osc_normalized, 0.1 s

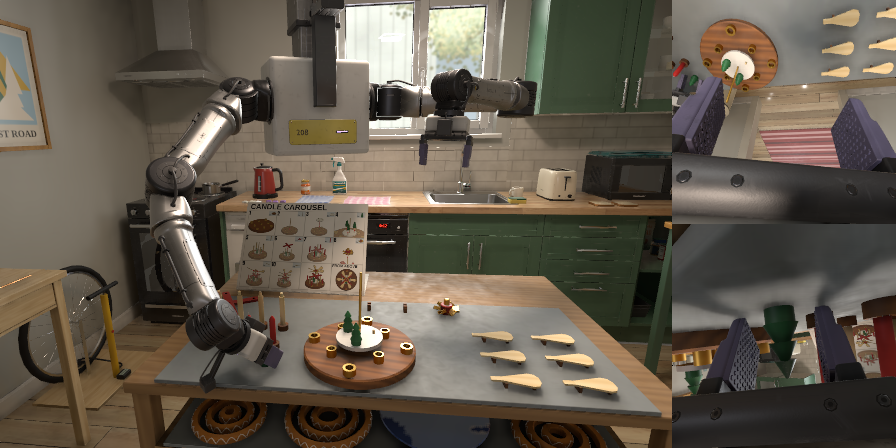R 451 -255 893, -40 59 -71, -83 -56 0, 48. L 406 204 1287, 5 -10 -99, 70 71 -3, 90. Base. Camera 1216 -350 1360, -92 31 -23, 33 95 -1

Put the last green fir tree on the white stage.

[0.000, 0.000, 0.000, 0.000, 0.000, 0.000, 0.67, 0.000, 0.000, 0.000, 0.000, 0.000, 0.000, -0.91, 0.000, 0.000, 0.000]
